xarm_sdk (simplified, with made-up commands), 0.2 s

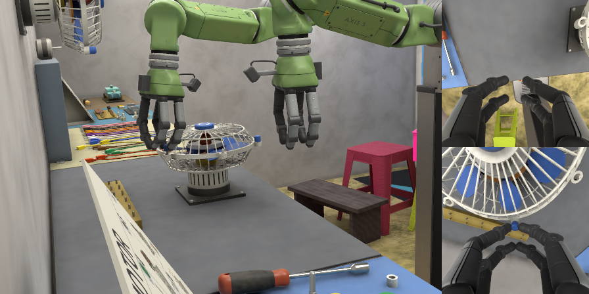R 647 -31 144, 16 6 -99, -38 93 0, 9, tips 18 -13 147, 18 13 147, -18 8 144, -18 -7 144. L 431 151 158, 0 0 -100, -15 -99 0, 22, tips 19 19 146, 18 -19 147, -18 -19 146, -18 18 147. Base. Camera 836 970 355, -30 -93 -22, -95 32 -7
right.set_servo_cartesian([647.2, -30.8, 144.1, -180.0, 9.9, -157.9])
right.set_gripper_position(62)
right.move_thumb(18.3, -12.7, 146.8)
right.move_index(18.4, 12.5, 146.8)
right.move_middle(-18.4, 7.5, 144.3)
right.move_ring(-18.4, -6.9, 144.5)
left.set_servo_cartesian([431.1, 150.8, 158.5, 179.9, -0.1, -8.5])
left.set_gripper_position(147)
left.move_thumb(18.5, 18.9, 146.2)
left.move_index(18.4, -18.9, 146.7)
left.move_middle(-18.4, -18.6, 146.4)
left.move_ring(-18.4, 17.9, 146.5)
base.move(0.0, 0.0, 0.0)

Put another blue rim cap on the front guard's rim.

right.set_servo_cartesian([647.7, -30.3, 138.3, -179.9, 10.0, -157.9])
right.set_gripper_position(0)
right.move_thumb(18.3, -7.1, 144.9)
right.move_index(18.4, 4.1, 143.8)
right.move_middle(-18.4, 6.2, 143.8)
right.move_ring(-18.4, -5.5, 143.9)
left.set_gripper_position(144)
left.move_index(18.4, -18.8, 146.7)
left.move_middle(-18.4, -18.7, 146.3)
left.move_ring(-18.4, 18.2, 146.6)
base.move(0.1, 0.0, 0.0)
